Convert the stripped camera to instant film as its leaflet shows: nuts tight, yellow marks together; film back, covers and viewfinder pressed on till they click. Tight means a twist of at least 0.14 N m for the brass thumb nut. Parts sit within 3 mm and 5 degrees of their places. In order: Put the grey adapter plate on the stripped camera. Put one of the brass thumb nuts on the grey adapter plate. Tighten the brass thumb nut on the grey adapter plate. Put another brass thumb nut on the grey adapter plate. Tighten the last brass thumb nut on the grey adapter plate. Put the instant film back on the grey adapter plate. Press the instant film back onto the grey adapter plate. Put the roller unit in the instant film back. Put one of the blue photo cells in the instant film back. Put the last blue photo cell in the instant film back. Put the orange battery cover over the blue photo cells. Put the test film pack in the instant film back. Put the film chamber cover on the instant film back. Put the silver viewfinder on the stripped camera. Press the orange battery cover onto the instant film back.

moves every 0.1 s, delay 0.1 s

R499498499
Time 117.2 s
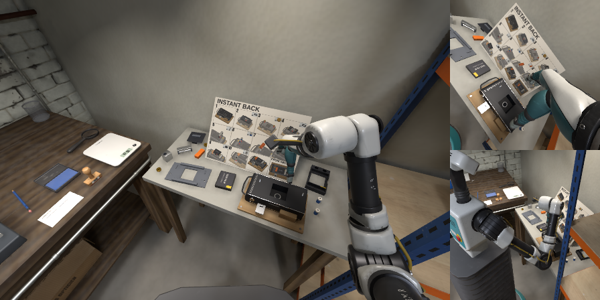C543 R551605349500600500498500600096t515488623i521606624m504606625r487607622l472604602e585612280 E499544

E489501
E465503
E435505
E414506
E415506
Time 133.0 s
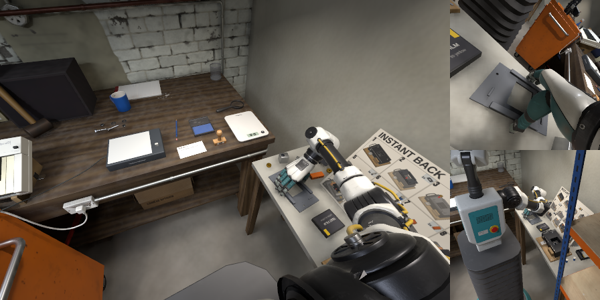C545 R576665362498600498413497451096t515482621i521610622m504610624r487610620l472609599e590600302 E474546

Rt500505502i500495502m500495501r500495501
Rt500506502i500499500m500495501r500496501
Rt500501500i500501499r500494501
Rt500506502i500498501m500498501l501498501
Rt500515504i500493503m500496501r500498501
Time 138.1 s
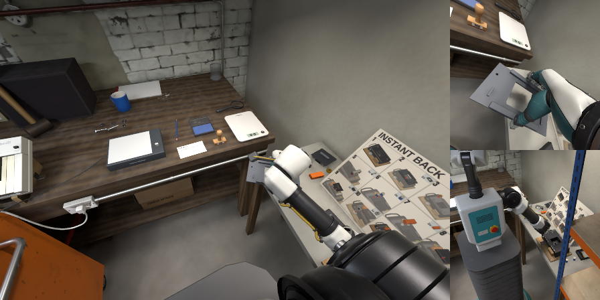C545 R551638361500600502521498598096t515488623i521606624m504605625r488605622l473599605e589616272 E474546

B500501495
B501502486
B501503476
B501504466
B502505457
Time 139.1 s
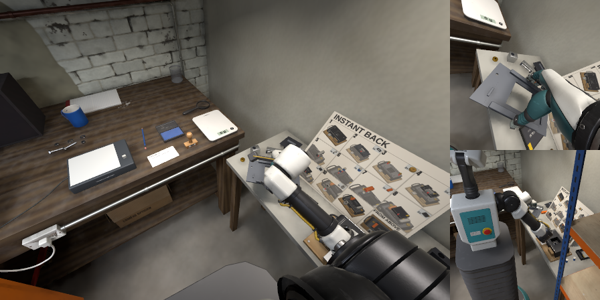C545 R551638361500600502520498598096t515488623i521606624m504605625r488605622l473599605e589616272 E474546

B504510419
B504510417
B504510418
B504511417
B504511418
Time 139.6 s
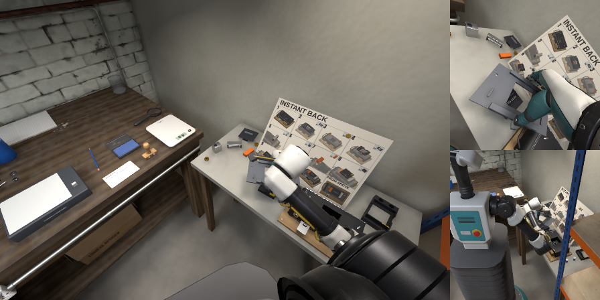C545 R551638361500600502520498598096t514487623i521605624m504604625r488605622l473599605e589616273 E474546

Rt501522504r500497501 B504510422
B504509427
B503509432
B503508438
B503507445
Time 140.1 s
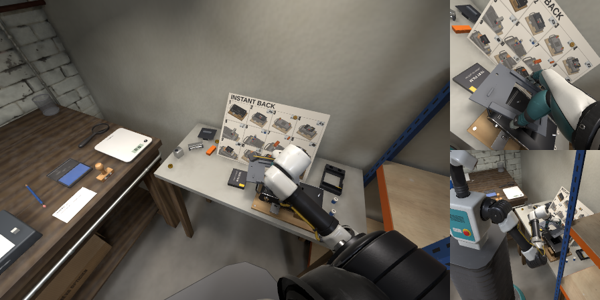C545 R551638361500600502520498598096t515488623i521605624m504604625r488605622l473599605e589616273 E474546

B502506453
B501505463
B501504472
B501502482
B501501492
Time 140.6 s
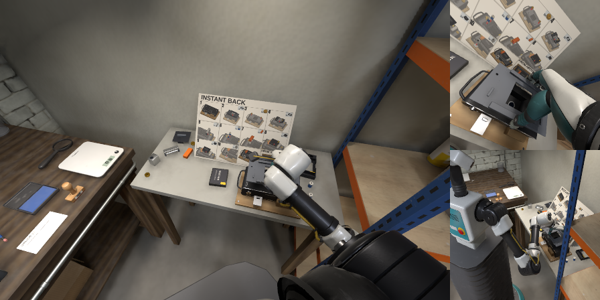C545 R551638361500600502520498598096t515488623i521605624m504604625r488605622l473599605e589616273 E474546

hold
hold
hold
hold
R499499499
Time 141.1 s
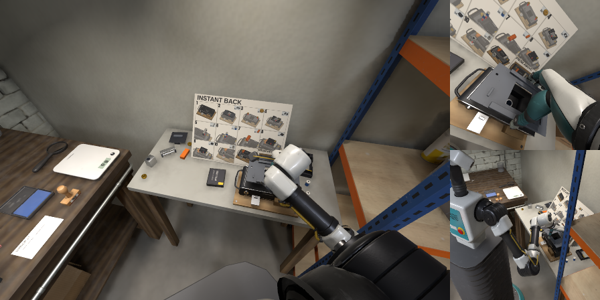C545 R551638361500600502520498598096t515488623i521605624m504604625r488605622l473599605e589616273 E474546

R499502499
R499506499
R499509499
R499509499501501500500
R498506500
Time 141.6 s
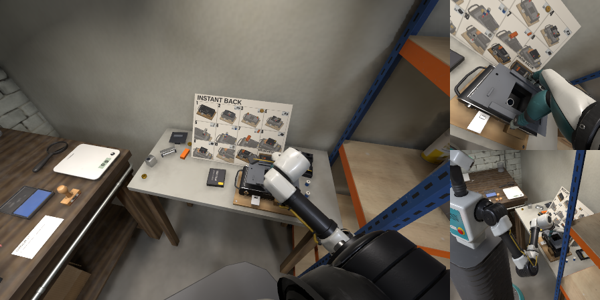C545 R551641360500600502521498598096t515488623i521605624m504604625r488605622l473599605e588617271 E474546

R498503500
hold
R499500500
hold
hold
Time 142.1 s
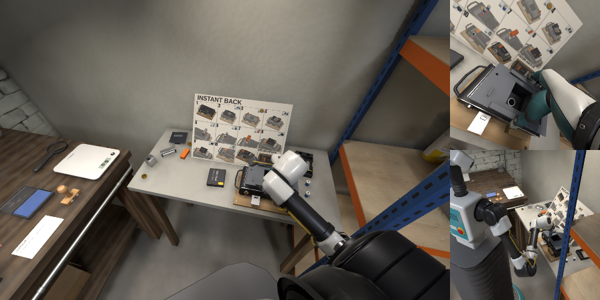C545 R551643361500600503521497598096t515488623i521605624m504604625r488605622l473599605e586618269 E474546

hold
hold
hold
R498499500
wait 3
R499499500499500500500
hold
R499500500499500499500
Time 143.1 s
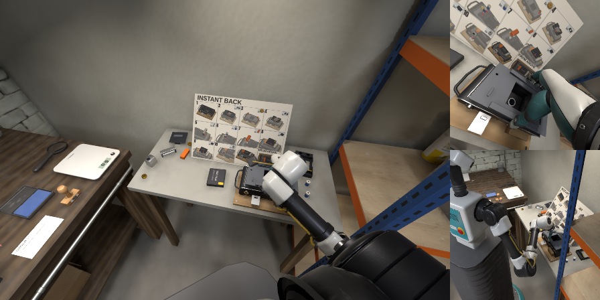C545 R551643361500600503521497598096t515488623i521605624m504604625r488605622l473599605e586619270 E474546

R499501500
R499503499
R499504499
R498503500
R498502500
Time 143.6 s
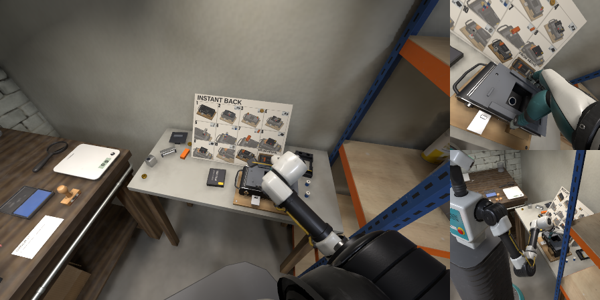C545 R551645360501600502521498598096t515488623i521605624m504604625r488605622l473599605e585619269 E474546

R499500500
hold
hold
hold
R499500500
R499502500
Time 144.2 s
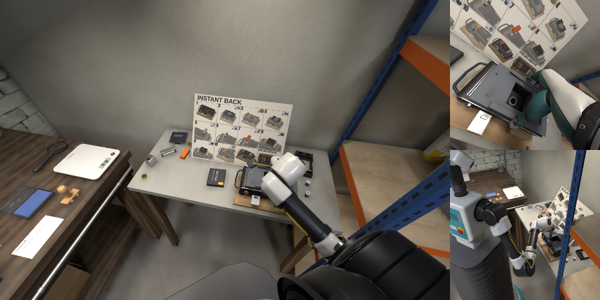C545 R551646360501600502521498598096t515488623i521605624m504604625r488605622l473599605e585620269 E474546

R498504499
R498503499
R498502500
R499502500
hold
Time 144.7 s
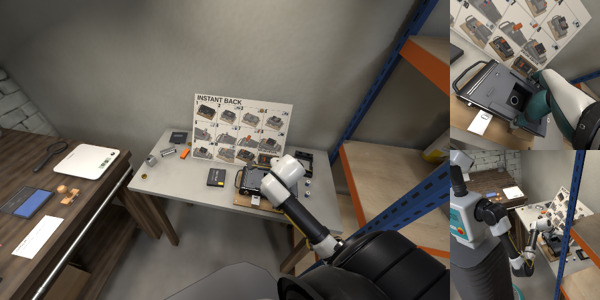C545 R551648360501600502521498598096t515488623i521605624m504604625r488605622l473599605e583621268 E474546

hold
Rt499516504i499491503m500494501r501498500
Rt500505501i500497501m500498500r500499500l500501500
R499499500t500499500i500501499m500501500r500501500
Rt500497499i500504498m500503499r500503499l500502499
Rt500496499i500503498m500506498r500506498l500504498
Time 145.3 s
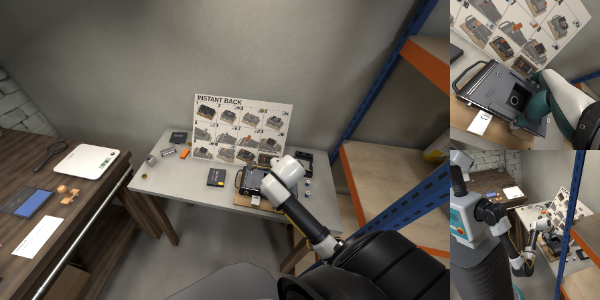C545 R551648361501600502521498598096t515486622i521606624m504605625r488605622l473599605e584621268 E474546

Rt500493495i500512493m500508496r500507497l500509495
Rt500495496i500514491m500505497r500505497
Rt500498498i500514491r500503498
Rt500502501i500503497l500504497
Ri500495503l499504497
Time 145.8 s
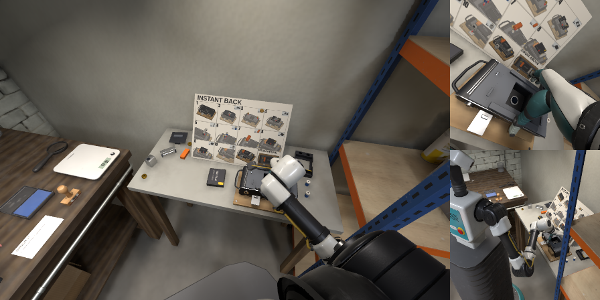C545 R551648360501600502521498598096t515479619i521618617m504613621r488613618l473607601e583621267 E474546

Rt500501500
Ri500495503
R499497500l499504497
R499491500
R498484500l499503498
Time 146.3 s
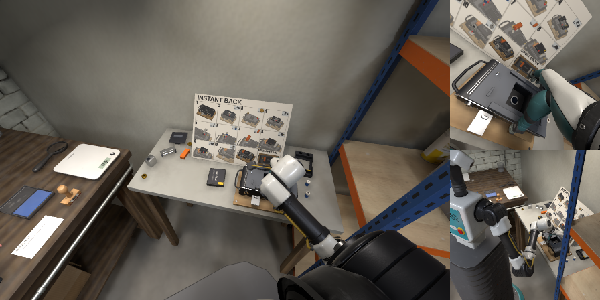C545 R551648360501600502521498598096t515481619i521613620m504613621r488613618l472608599e584621268 E474546

R498481500
R499482500
R499487500l501500500
R499492500l500499500
R498496500
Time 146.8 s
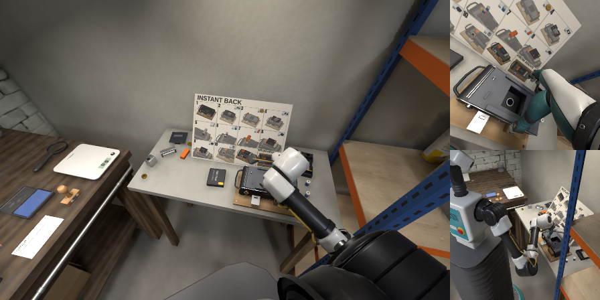C545 R551640360501600502521498598096t515481620i521613620m504613621r488613618l472611597e587618271 E474546

hold
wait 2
Rl500501499
Rt500502501i501498501m500499501r500491502
Rt500504502i502496503m501497502r500460499l501481507
Rt500506503i502494503m502495503r501432474l504448498
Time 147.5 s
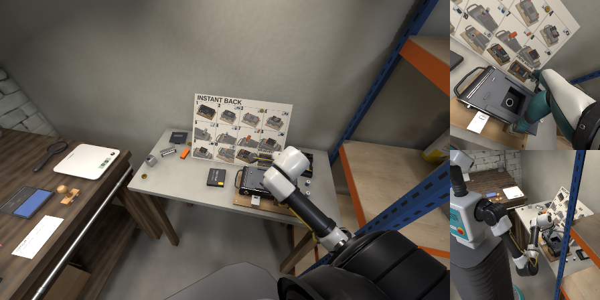C545 R551640361501600502521498598096t515481620i521612621m504612622r488612618l473606601e588617272 E474546

Ri502495503m502495503r502441454l506435473
Rt500504502r502468452l504455455
Rt500502501r500492472l502483463
Rr501499490l500500483
Rr500501497l501500494
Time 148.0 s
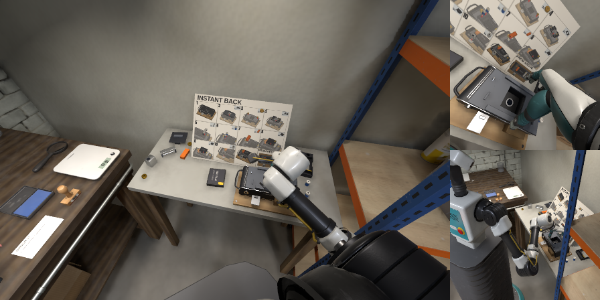C545 R551640361501600502521498598096t515487623i524606624m506607625r490540570l478539567e588617272 E474546

R498496500t500512501i500485501m500488500r501501498l501500496
R498492499
R499489500t500513501i500487500m500488500
R499487500t500512500i500489500m500488500
R498488500t500513500i500487500m500488500
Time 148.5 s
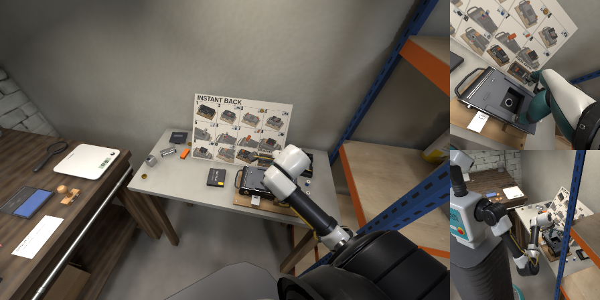C545 R551637360501600502521498598079t515500624i524591625m506595625r490541566l479539560e589616273 E474546

Rt500512500i500488500m500488500
Rt500511500i500488500m500488500
Rt500510500i500495500m500488500
Rt500509500i500495500m500493500
Rt500502500i500496500m500495500
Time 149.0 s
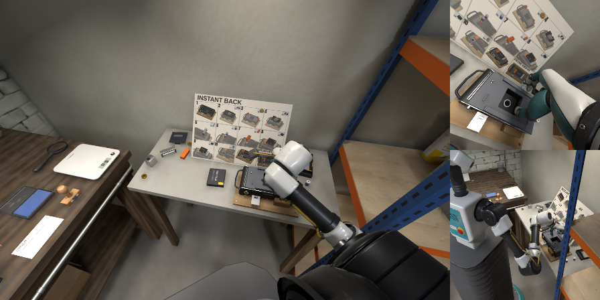C545 R551635360501600502521498598043t515517624i524574625m506576625r490541566l479539560e590615275 E474546

Rt500503500m500497500
Ri500498500 B504504502
Rt500502500 B512513507
Rt500502500 B521525513
R492498502t500501500 B530535519
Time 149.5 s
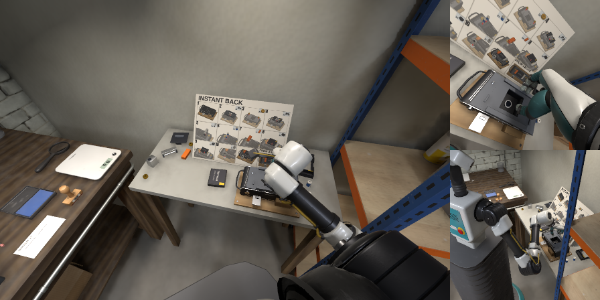C544 R550635361500600502521498598033t515522625i524570625m506570625r490541566l479539560e587615275 E474546

B536542523
B539547525
B539547525
B537543524
B532538521
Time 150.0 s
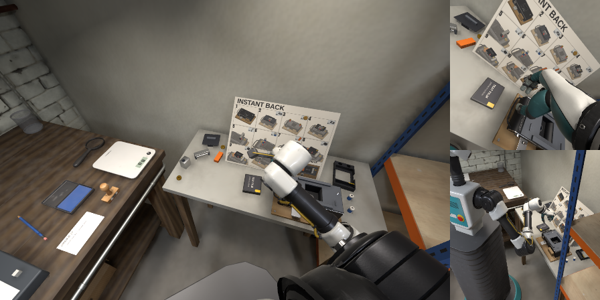C545 R551634360501600501521498598032t515523625i524570625m506570625r490541566l479539560e590616274 E474546

B526531517
B516519510
B508508505
hold
hold
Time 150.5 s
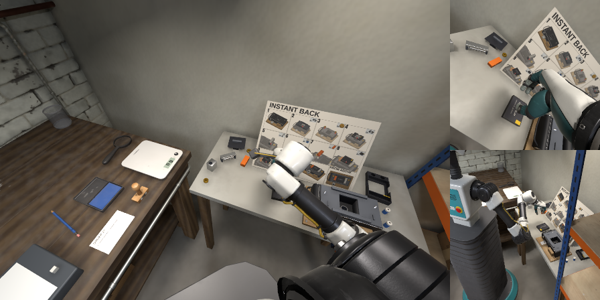C545 R553634360502600501521498598032t515523625i524570625m506570625r490541566l479539560e594614274 E474546

hold
hold
hold
hold
hold
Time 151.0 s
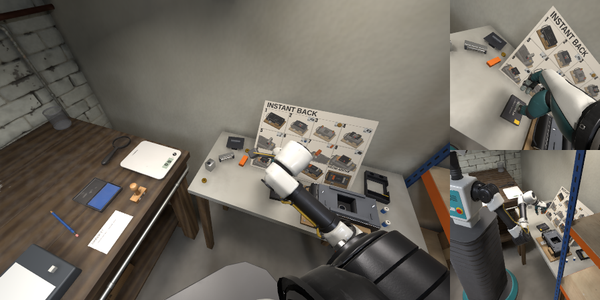C545 R551634360501600502521498598032t515523625i524570625m506570625r490541566l479539560e590615275 E474546

hold
R497493508500500499500
R492485518499500498500
R488478529499500496500
R486474536498500495500
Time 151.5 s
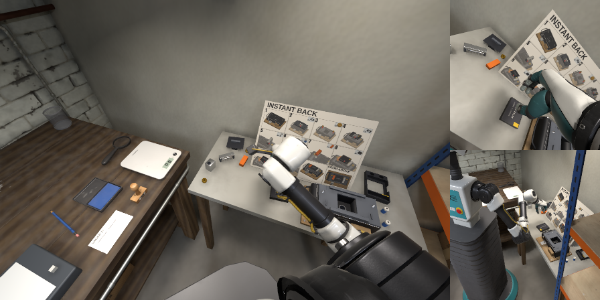C545 R550632364502600501521498598032t515523625i524570625m506570625r490541566l479539560e584617279 E474546

R485471541498500495500
R484471543498500495500
R484474545499500494500
R484478546499499494500
R485485541499499495500
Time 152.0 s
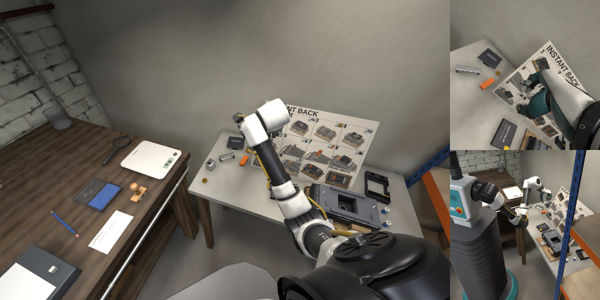C545 R543619385511599497521500598032t515523625i524570625m506570625r490541566l479539560e555618302 E474546

R487491535499500495500
R491495527
R493498520500500497500
R493501520500500497500
R492504523500500497500
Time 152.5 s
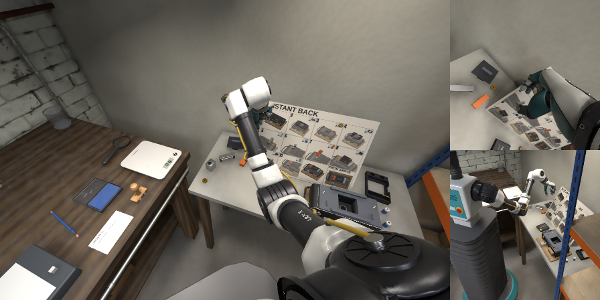C545 R538615402518598494520502598032t515523625i524570625m506570625r490541566l479539560e539608315 E474546

R491514526500500497500
R490526527500500496500
R493538519500500497500
R496545509
R499548501
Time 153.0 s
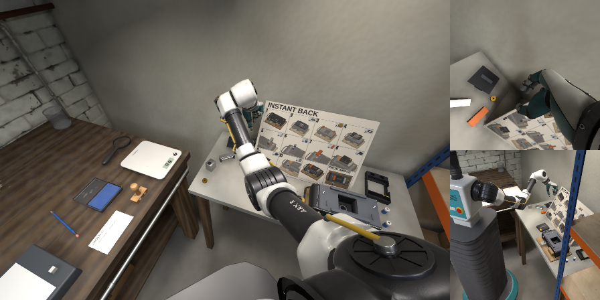C545 R534625415524597492520503598032t515523625i524570625m506570625r490541566l479539560e531601320 E474546

R500547499
R500540498
R499531498
R499521498
R499513499
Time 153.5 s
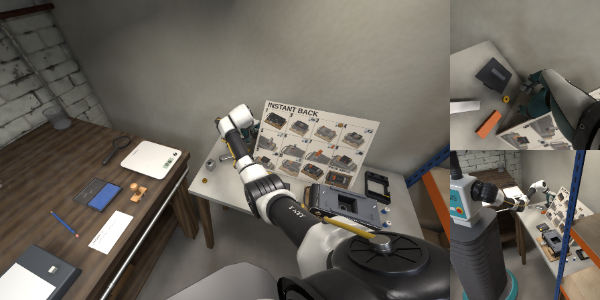C545 R534648416524597493521502598032t515523625i524570625m506570625r490541566l479539560e531605317 E474546

R500506499
R500502498
R500499498
hold
hold
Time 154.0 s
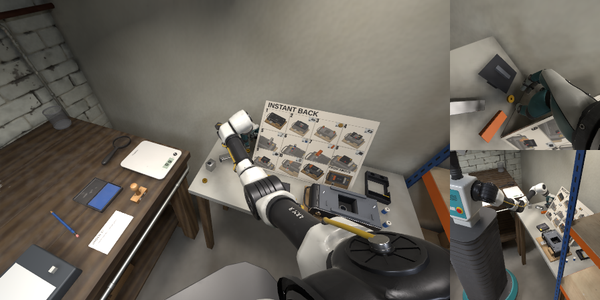C545 R534652416524597493520502598032t515523625i524570625m506570625r490541566l479539560e531606316 E474546

hold
hold
R500497498
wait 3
R499509498
R499519498
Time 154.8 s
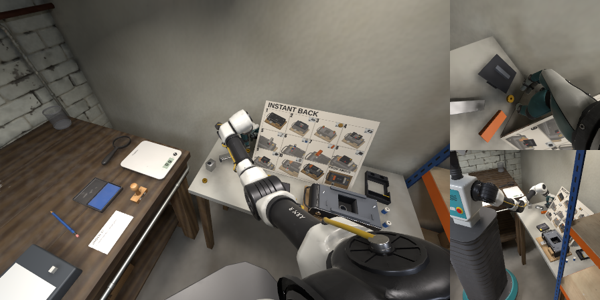C545 R534652416524597493521502598032t515523625i524570625m506570625r490541566l479539560e531606316 E474546

R499524498
R499521499500500499500
R499514498
R500508498500500500500
hold
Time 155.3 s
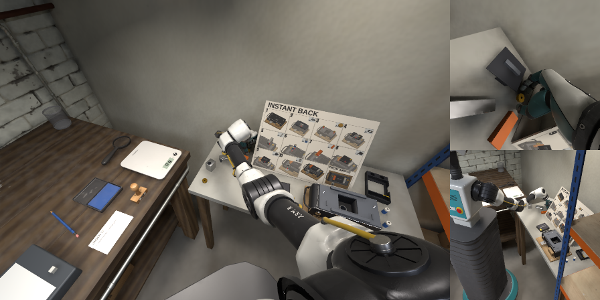C545 R533663416524597493521502598032t515523625i524570625m506570625r490541566l479539560e530605316 E474546

hold
R500498499
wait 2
Rt500505500i500495500m500495500
hold
Rt500505500i500495500m500495500
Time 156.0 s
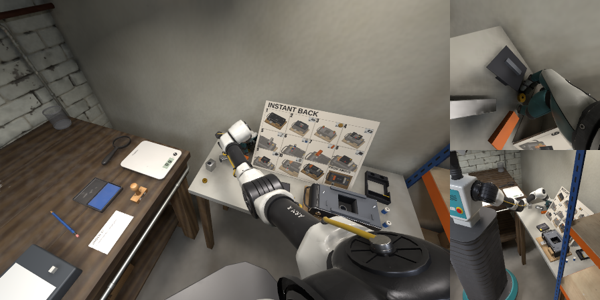C545 R534664416524597493521502598031t515524625i524569625m506570625r490541566l479539560e530605317 E474546

Rt500505500i500495500m500495500
Rt500505500i500495500m500495500
Ri500495500m500495500
Rt499500500i500499500m500495500
Rt500511497i499495498m500496498r500500499l500500499
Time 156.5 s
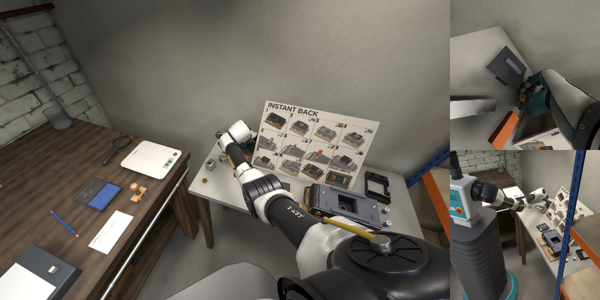C545 R534664416524597493521502598017t515530625i524562626m506562626r490541566l479539560e530605317 E474546

Rt502522492i498491496m500492495r500500497l500500498
Rt503530487i498487495m499488493l501500497
Rt504528488r500500497
Rt504526489i498486495r500500497l501501497
Rt504524490m500487494
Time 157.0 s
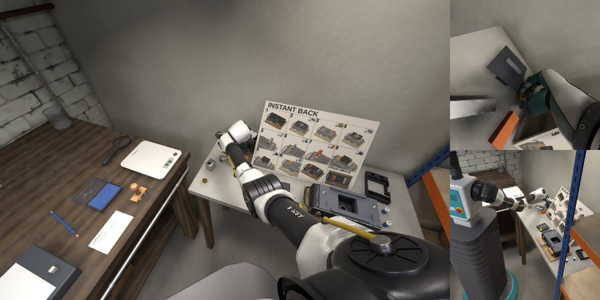C545 R534664416524597493521502598012t515534623i524561625m505561625r491540563l479539557e530605317 E474546

Ri497485494r499500497l500500498
Rr499500497l500500498
R499497498
R499494498r500501497l500501498
R499490498
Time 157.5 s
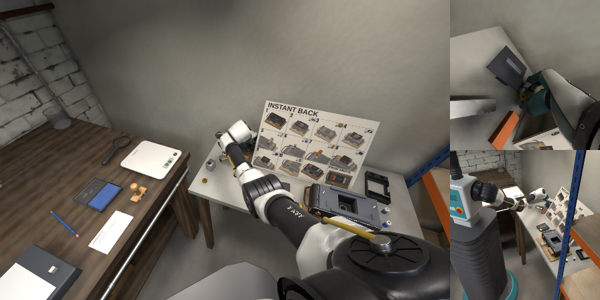C545 R534664416524597493521502598012t515534624i525561625m505560625r490540559l479540553e530605316 E474546

R500487499
R500487499r500501499l500501499
R500489499
R500492498
Rr500501499l500501499
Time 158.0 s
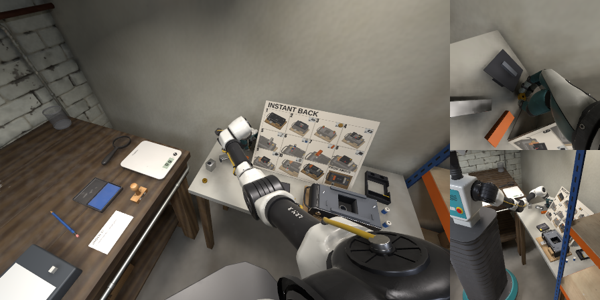C545 R534659416524597493521502598012t515534624i525561625m505560625r490542557l478541552e530606316 E474546

hold
hold
R499489498
R497482497500499500500
R494482495500498500500
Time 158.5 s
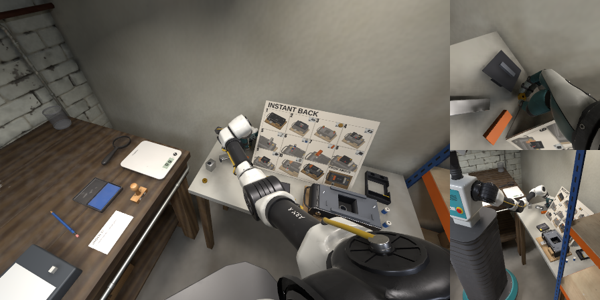C545 R533656415524597493521502598012t515534624i525561625m505560625r490543556l478542551e530606316 E474546

R489486491500496500500
R483484486500494500500
R478479481500492500500
R475472475500489500500
R474467470500486500500i496484494m500488495
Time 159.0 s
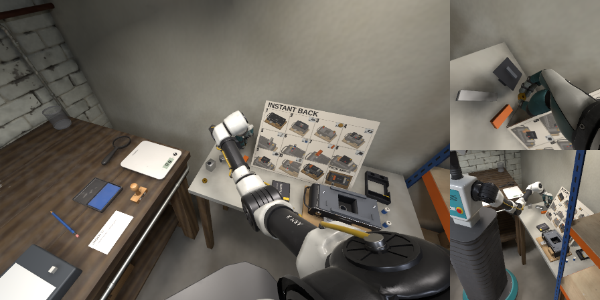C545 R526648409524597495510502599012t515534624i525561625m505560625r490543556l478542551e529610311 E474546

R479463466500484500500
R485461465500483500500
R494462467499483500500
R502467472499485499500
R507474479499489499500
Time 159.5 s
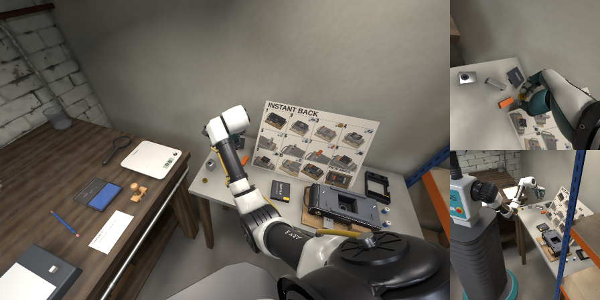C545 R518629393525597503481501598012t515534624i523562625m505560625r490543556l478542551e529618301 E474546

R506482486499493500500
R504490492499496500500
hold
hold
hold
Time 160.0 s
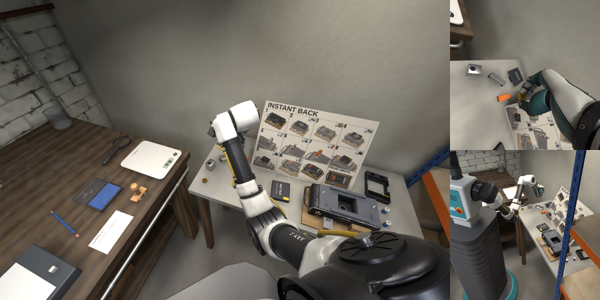C545 R520623389525597505472502596012t515534624i523562625m505560625r490543556l478542551e532619300 E474546

R499498499
B500500499
B496498492
B490494478
B483490461
R504497496501500501500 B477486447
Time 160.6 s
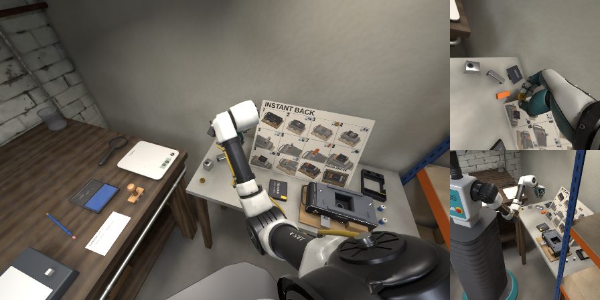C545 R521624388525597504472503596012t516534624i523562625m505560625r490543556l478542551e534619299 E474546

B471484437
B468483431
B468482429
B470483432
B472485438
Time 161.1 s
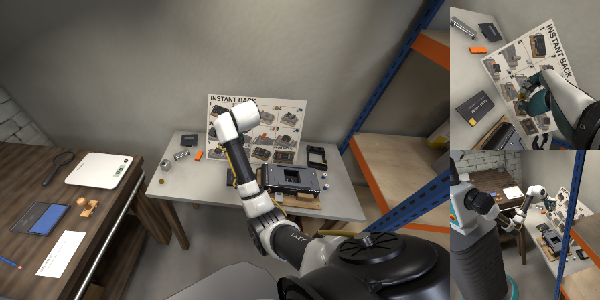C545 R520623388524597505472502596012t516534624i523562625m505560625r490543556l478542551e532619300 E474546

B476487447
B483490461
Rt502524491 B491494478
hold
hold
